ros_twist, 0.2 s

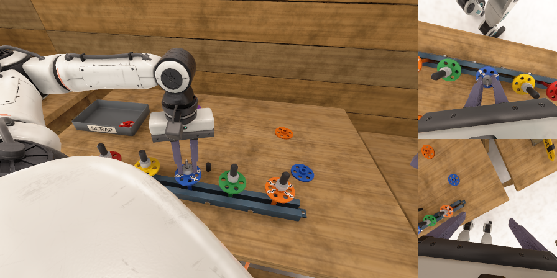R 504 -70 293, 0 0 -100, 0 -100 0, 128. L 296 345 121, 0 0 -100, -84 54 0, 25. Base. Head 49 42. Camera 125 63 514, 49 56 -67, 75 -66 0

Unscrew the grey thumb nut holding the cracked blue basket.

right_twist: {linear: {x: 0.000, y: 0.000, z: 0.000}, angular: {x: 0.00, y: 0.00, z: 0.00}}
right_gripper: {position: 0.128}
left_twist: {linear: {x: 0.002, y: -0.001, z: 0.000}, angular: {x: 0.00, y: 0.00, z: 2.20}}
left_gripper: {position: 0.000}
cmd_vel: {linear: {x: 0.000, y: 0.000}, angular: {z: 0.00}}
head: {pan: 0.00, tilt: 0.00}
